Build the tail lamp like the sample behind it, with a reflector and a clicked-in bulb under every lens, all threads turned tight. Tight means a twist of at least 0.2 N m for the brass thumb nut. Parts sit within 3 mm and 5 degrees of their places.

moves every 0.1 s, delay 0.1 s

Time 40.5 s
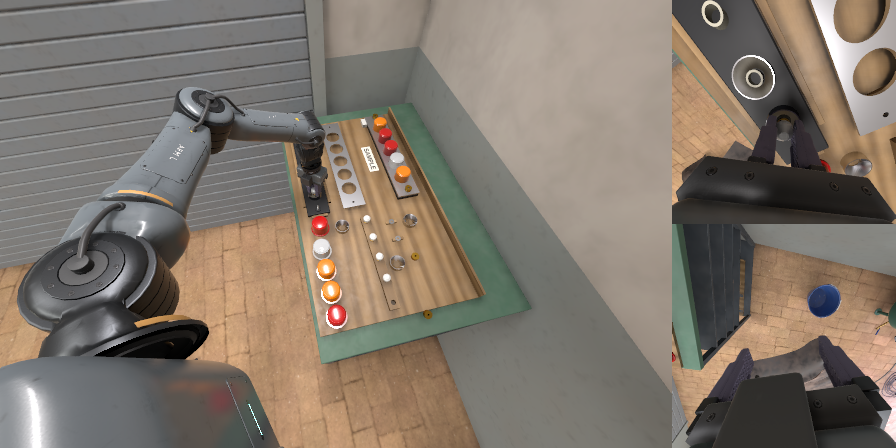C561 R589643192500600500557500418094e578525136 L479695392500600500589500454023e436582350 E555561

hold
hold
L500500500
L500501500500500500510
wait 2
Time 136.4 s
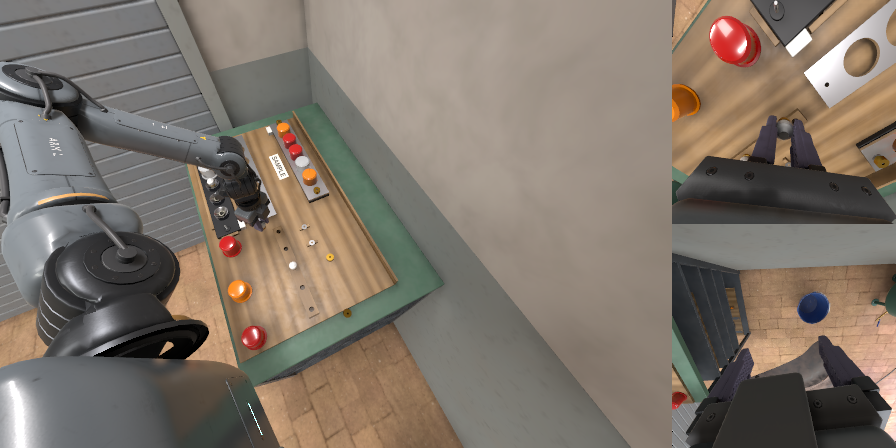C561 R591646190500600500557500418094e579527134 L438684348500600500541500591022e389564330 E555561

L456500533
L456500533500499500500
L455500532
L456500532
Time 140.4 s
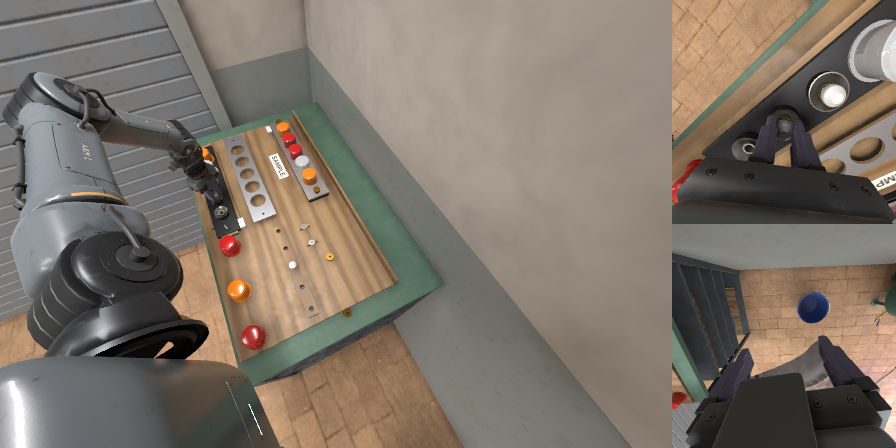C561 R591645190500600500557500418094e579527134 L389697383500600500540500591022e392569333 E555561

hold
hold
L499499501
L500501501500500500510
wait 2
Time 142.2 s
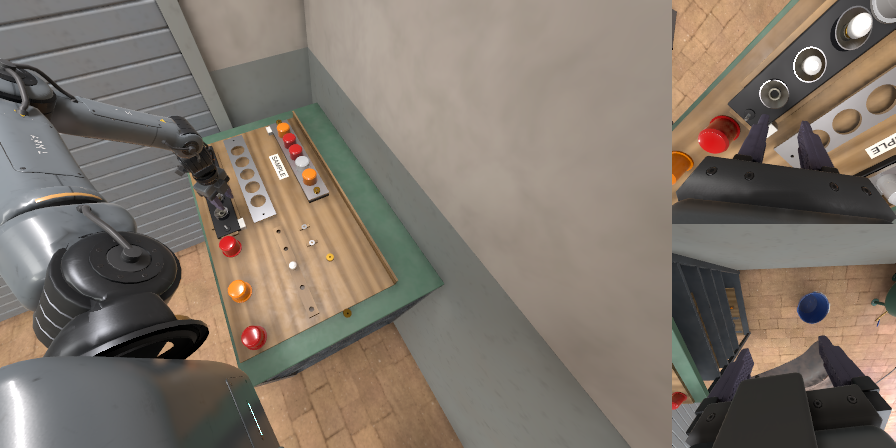C561 R591646190500600500557500418094e579527134 L407686367500600500540500591041e384558325 E555561

L542500464
L542501464
L541501464
L541500464500501500500
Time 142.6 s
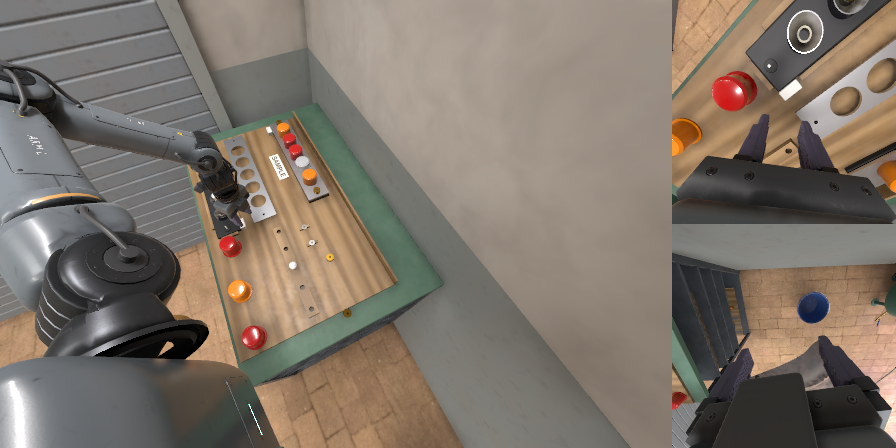C561 R591646190500600500557500418094e579527134 L426686351500600500540500591041e385559326 E555561

L541500464
L541501464
L541501465
L541501465
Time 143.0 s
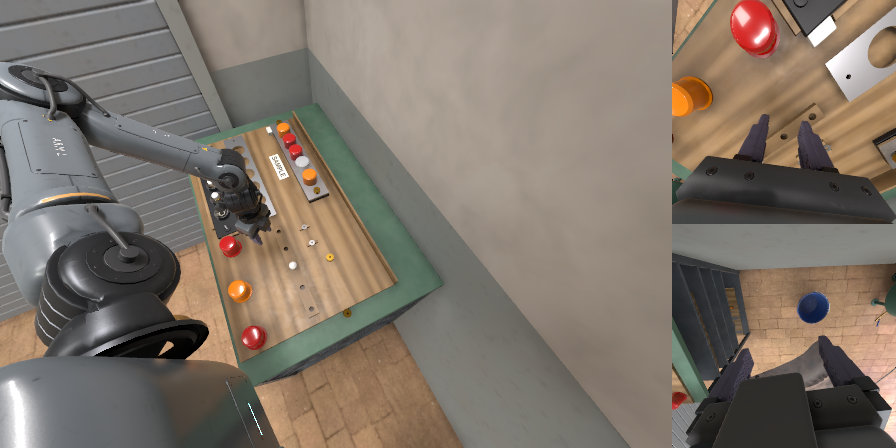C561 R591646190500600500557500418094e579527134 L444686335500600501541500591041e390565331 E555561

L538505467
L534508471
L525511478
L516514487
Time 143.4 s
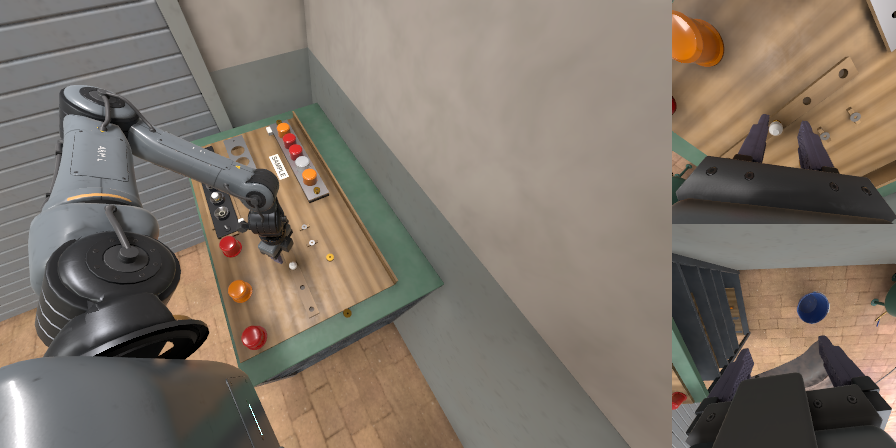C561 R591646190500600500557500418094e579527134 L461688320500600500541500591041e401578338 E555561

L507513493
L503509497
hold
L500501500
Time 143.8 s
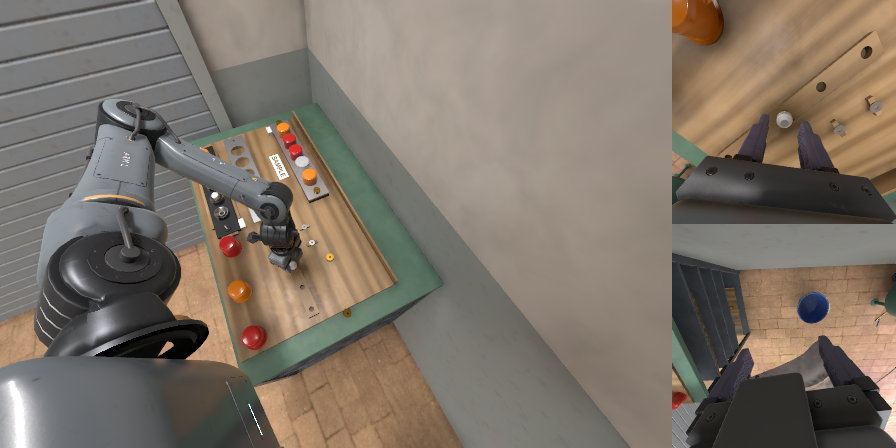C561 R590646190500600500557500418094e579527134 L466693317500600500541500591041e406585340 E555561

hold
hold
hold
L500509501
L500518501
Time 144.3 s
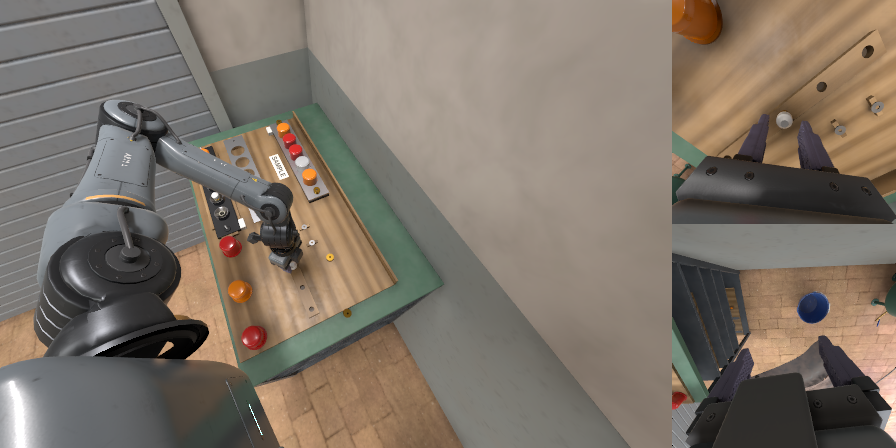C561 R591646190500600500557500418094e579527134 L466694317500600500541500591041e407585340 E555561

L501518499
L500513500
L500506501
hold
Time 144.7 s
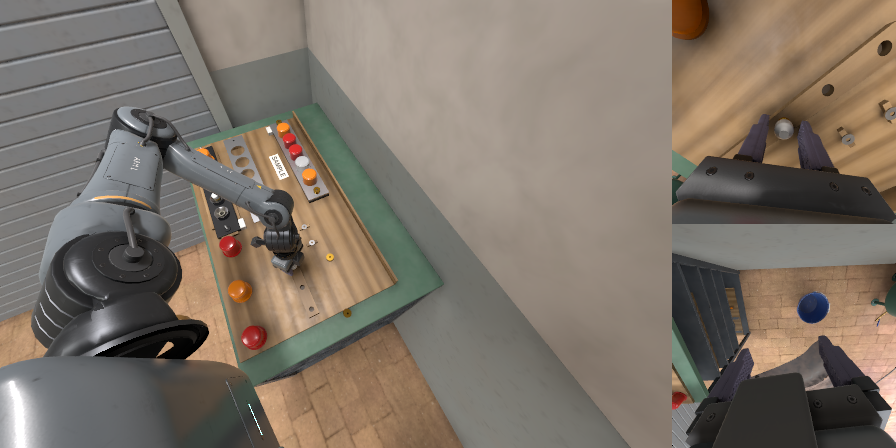C561 R591646190500600500557500418094e579527134 L466701317500600500541500591041e408589340 E555561

L500500500
L500500500500500500460
L500501500500500500460
L501501500500500500460
L500500500500500500464
hold
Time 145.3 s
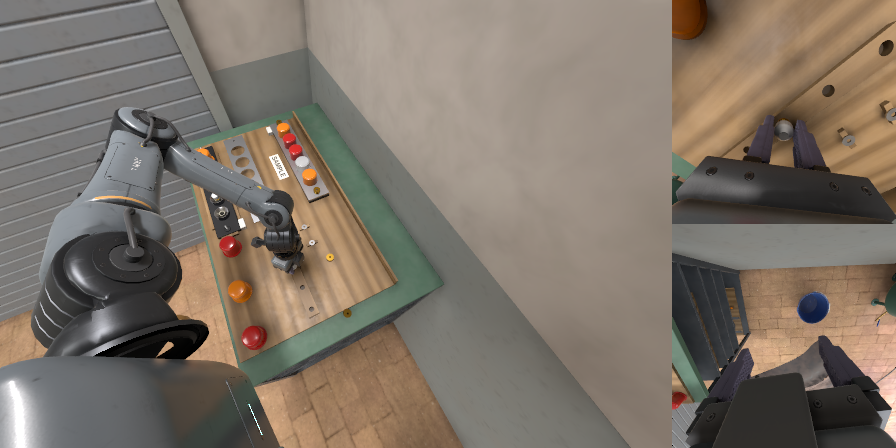C561 R591646190500600500557500418094e579527134 L466701317500600500541500591024e409589340 E555561

hold
hold
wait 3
L500489500
L499478501
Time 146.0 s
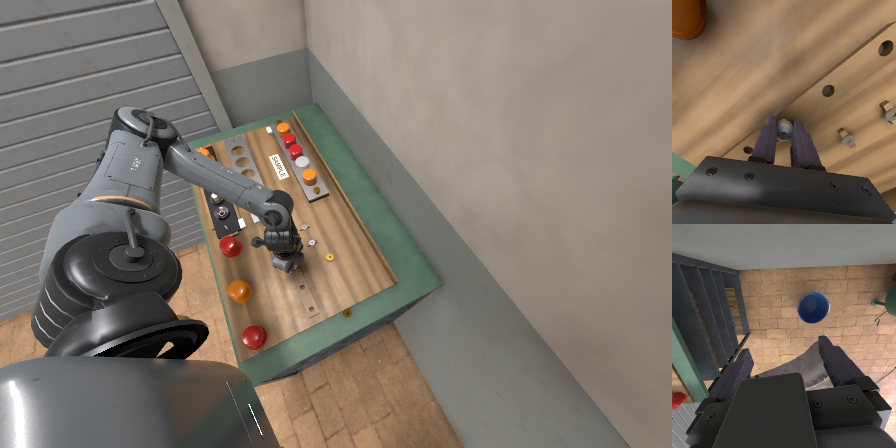C561 R591646190500600500557500418094e579527134 L466701317500600500541500591022e408589340 E555561

L492470506
L482467513
L470474522
L461484528
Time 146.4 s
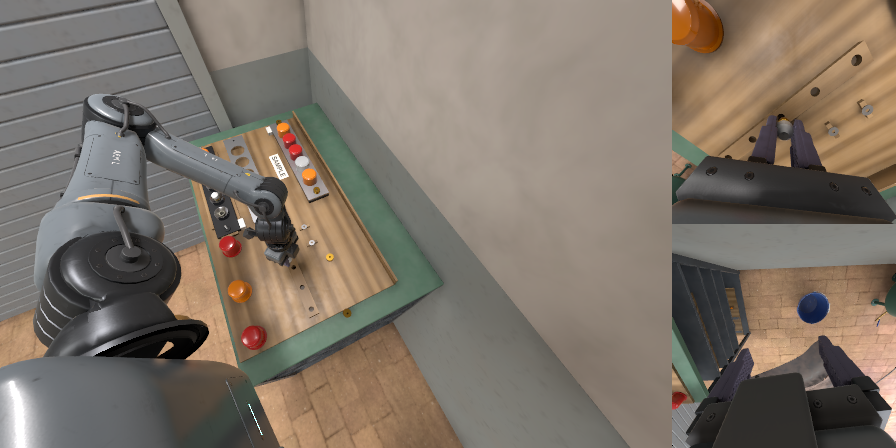C561 R591646190500600500557500418094e579528134 L462689320500600501541500591022e402580338 E555561

L457493531e468466480
L456498532
L456500532
L455500533
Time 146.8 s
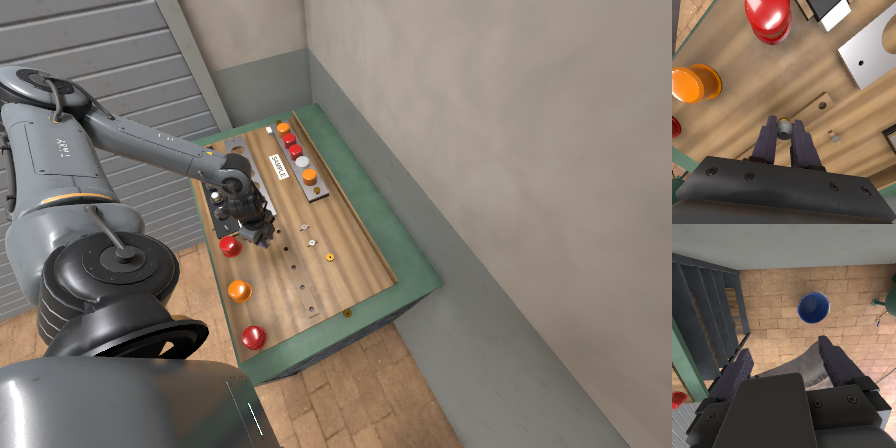C561 R590646190500600500557500418094e579528134 L444684333500600500541500591022e389565330 E555561

L456500533500499500500
L456500532
L456500532
L456500532e493494492
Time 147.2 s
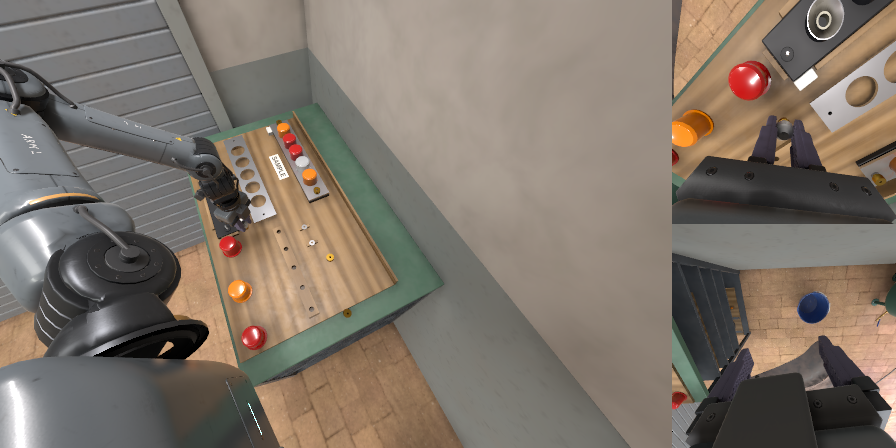C561 R591646190500600500557500418094e579527134 L424684348500600500541500591022e383556324 E555561

L458500530
L463500527
L470500521
L478500517
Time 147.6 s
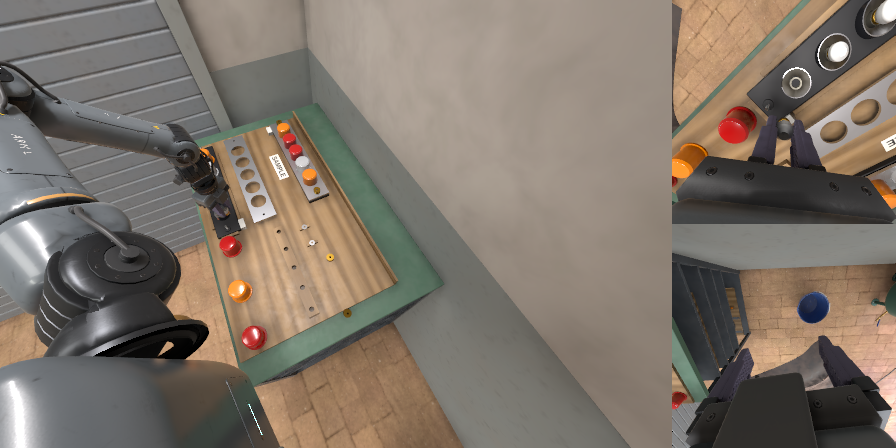C561 R591646190500600500557500418094e579528134 L405684361500600500541500591022e382555322 E555561

L486500511
L492500506
L495500503
L497500502
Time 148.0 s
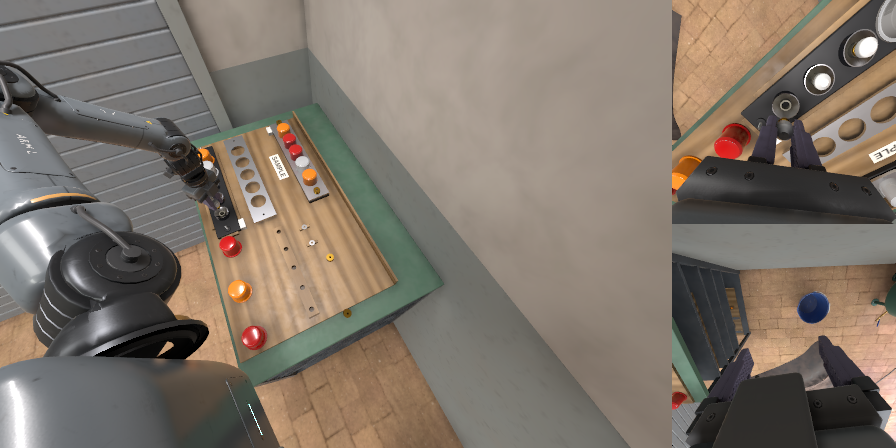C561 R591646190500600500557500418094e579528134 L398684366500600500541500591022e382555323 E555561

hold
hold
L500500500
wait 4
L499511501
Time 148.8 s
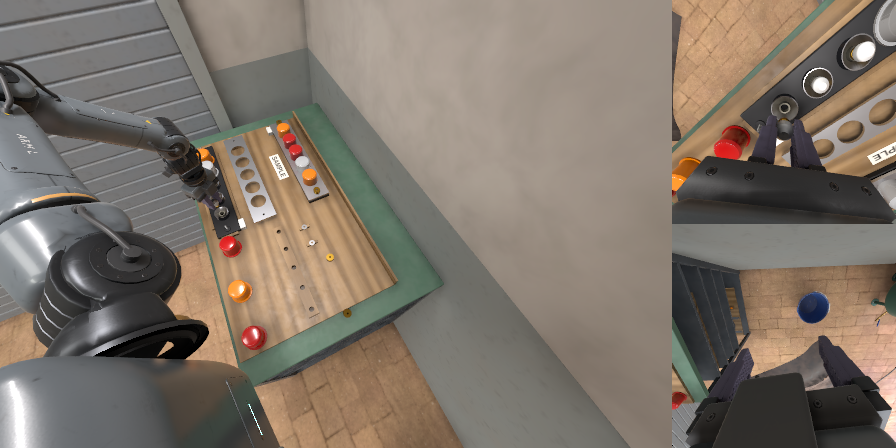C561 R591646190500600500557500418094e579528134 L397684367500600500540500591022e382555323 E555561

L497520502
L498519501
L499514501
L500511501
